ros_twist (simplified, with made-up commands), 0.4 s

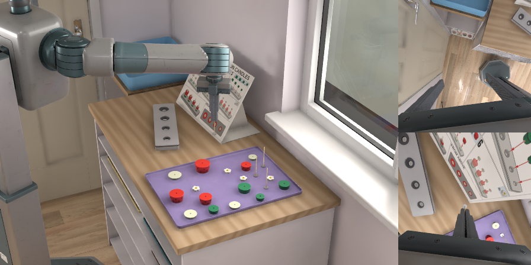R 645 -297 126, 0 0 -100, 53 -85 0, 2. L 385 546 435, 0 0 -100, 0 -100 0, 128. Base. Camera -868 -1659 1238, 63 60 -50, 69 -73 -1

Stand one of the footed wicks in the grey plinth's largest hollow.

right_twist: {linear: {x: 0.020, y: 0.231, z: 0.014}, angular: {x: 0.00, y: -0.01, z: 0.23}}
right_gripper: {position: 0.000}
left_twist: {linear: {x: 0.000, y: 0.001, z: -0.001}, angular: {x: 0.00, y: 0.00, z: 0.00}}
left_gripper: {position: 0.128}
cmd_vel: {linear: {x: 0.000, y: 0.000}, angular: {z: 0.000}}
